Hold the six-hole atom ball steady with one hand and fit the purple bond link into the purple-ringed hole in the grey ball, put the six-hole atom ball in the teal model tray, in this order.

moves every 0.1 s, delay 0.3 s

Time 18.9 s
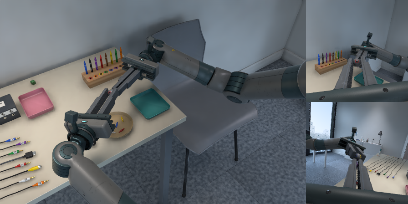C545 R470653413452498413413498548005e580672441 L468649411529505596593475473022e516659295

R500496499
R499496498
R499496497
R499495496
R499494495
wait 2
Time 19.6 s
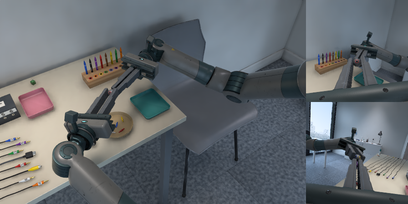C545 R469652413452498413413498548005e579672441 L468649411529505596593475473022e516659295

hold
R501498498
R502500500
R503501501
R503502501
hold
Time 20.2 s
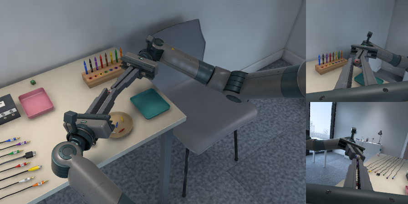C545 R469651413451499413413498549005e579672441 L468648410529504596593475473022e515659294

R502500500
hold
hold
hold
R501498498
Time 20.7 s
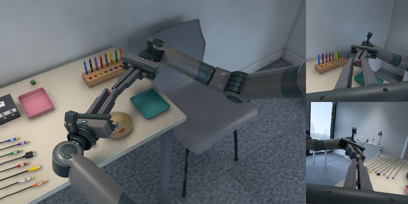C545 R470652413452498413413498548005e579672441 L468649411529505596593475473022e516659295

hold
R500497497
R499496496
R499495495
hold
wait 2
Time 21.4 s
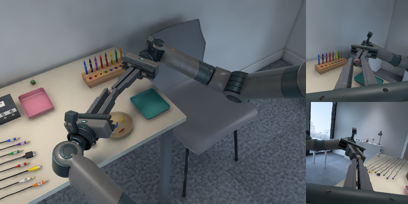C545 R470652413452498413413498548005e579672441 L468649411529505596593475473022e516659295

R500496497
R499494495
R498493493
R498492493
hold
hold
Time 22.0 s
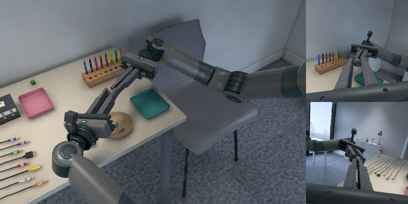C545 R469651412451499413413498549005e579672441 L468649411529504596593475473022e515659295

R501498498
R502501500
R503503502
R504503503
R503502502
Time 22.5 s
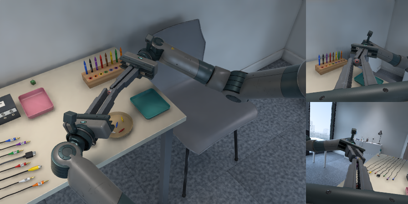C545 R469650411451499413413498549005e579672441 L467648410529504596593475473022e515659294

hold
hold
hold
L500497497501500500520
hold
hold
